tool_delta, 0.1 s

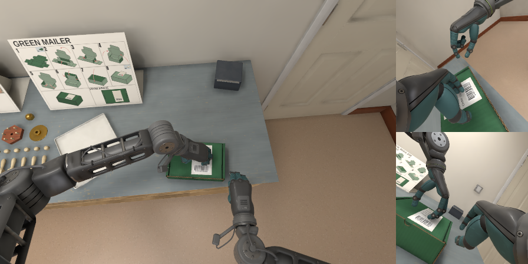R 113 679 89, -3 83 56, 4 -56 83, 8, tips 15 30 124, 15 63 125, 6 43 74, -10 40 66. L -12 708 157, -10 99 -3, -99 -10 1, 52, tips 15 -15 124, 21 -78 125, 3 -86 127, -13 -79 122. Base. Head 0 69. Camera 1617, 0 93 36, 100 0 0

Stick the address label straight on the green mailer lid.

R451519509519507478501t500499500i500500500m500500500r500500500 L500500509499501500497t500499500i500500500m501508498r500500500 B500500500 E501500
